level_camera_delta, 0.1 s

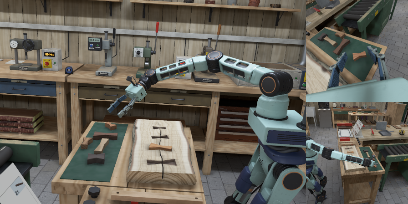R -162 509 1500, -62 56 -55, -67 0 74, 78. Base. Camera 1477, 2 29 96, 100 -6 0

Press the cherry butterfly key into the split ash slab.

R500499500500501500500 B500500500
